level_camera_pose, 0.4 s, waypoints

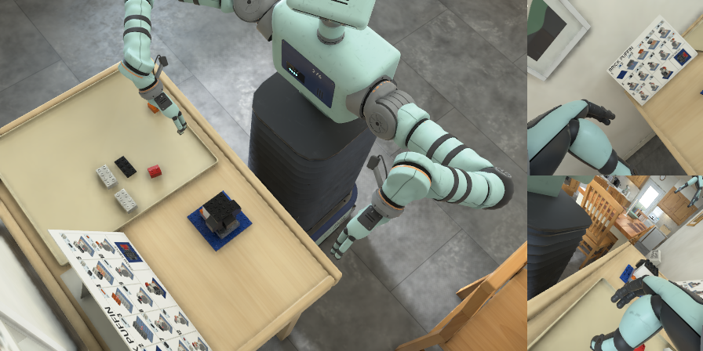R -153 1373 850, 7 100 6, 67 0 -74, 52, tips 13 7 104, 17 71 105, 3 72 105. L 260 1105 418, 0 100 0, 72 0 69, 81, tips 13 10 103, 18 -89 104, 3 -90 105. Base. Camera 2324, 6 89 45, 100 -7 0
R462843463507600506567500426052t500500500i500500500m500500500 L565776354500600500572500569081t500500500i500500500m500500500 B500500500

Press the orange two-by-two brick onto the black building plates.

R446852488500600500568500427052 L565776355
